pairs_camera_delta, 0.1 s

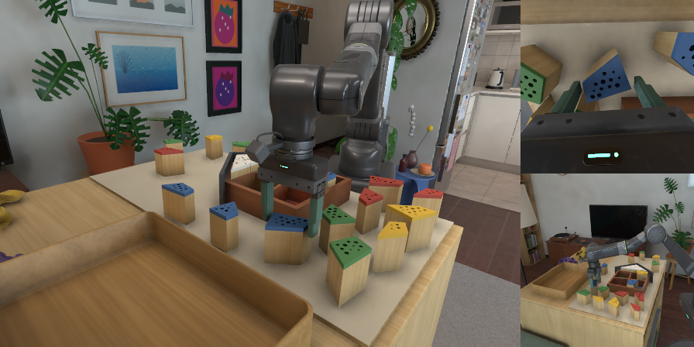R 52 83 568, -2 94 34, -79 -22 57, 84. Base. Camera 354, 2 -94 -35

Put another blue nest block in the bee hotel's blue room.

position x=+0 y=+0 z=+0 rotation rx=+0.2 ry=-0.2 rz=+0.4 grip=-40 | base forward=+0 left=+0 turn_left=+0.0
